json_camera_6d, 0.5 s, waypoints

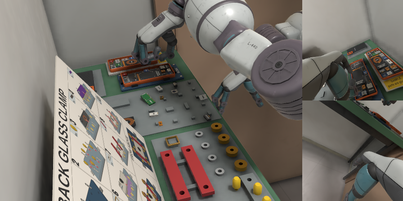R 308 22 1262, 21 81 54, -98 20 8, 119, tips 21 -14 152, 30 130 154, 6 130 154. L 14 -114 1100, 7 78 62, 94 -26 21, 11, tips 24 -36 133, 26 -81 136, 9 -54 93. Base. Camera 1407, -11 -84 -54
{"right": {"position": [0.308, 0.022, 1.262], "rotation": [0.043, 0.547, -0.836, -0.978, 0.195, 0.077], "gripper": 0.119, "thumb": [0.021, -0.014, 0.152], "index": [0.030, 0.130, 0.154], "middle": [0.006, 0.130, 0.154]}, "left": {"position": [0.014, -0.114, 1.100], "rotation": [-0.323, -0.569, 0.756, 0.943, -0.257, 0.210], "gripper": 0.011, "thumb": [0.024, -0.036, 0.133], "index": [0.026, -0.081, 0.136], "middle": [0.009, -0.054, 0.093]}, "base": [0.000, 0.000, 0.000]}

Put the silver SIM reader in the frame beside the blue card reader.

{"right": {"position": [0.308, 0.022, 1.262], "rotation": [0.043, 0.548, -0.835, -0.978, 0.195, 0.077], "gripper": 0.119, "thumb": [0.021, -0.014, 0.152], "index": [0.030, 0.130, 0.154], "middle": [0.006, 0.130, 0.155]}, "left": {"position": [0.149, -0.026, 0.971], "rotation": [-0.392, -0.800, 0.455, 0.920, -0.330, 0.212], "gripper": 0.011, "thumb": [0.024, -0.036, 0.133], "index": [0.026, -0.081, 0.136], "middle": [0.009, -0.054, 0.093]}, "base": [0.000, 0.000, 0.000]}
